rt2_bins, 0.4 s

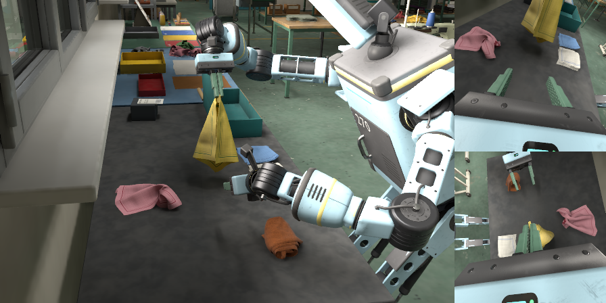R 573 -90 317, -5 57 -82, 100 9 0, 3. L 548 142 129, 15 -87 -47, -99 -17 0, 70. Base. Camera 792 1245 710, -17 -90 -40, -98 18 2

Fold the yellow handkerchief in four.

0 110 132 151 128 128 128 245 110 130 147 103 161 121 102 128 128 128
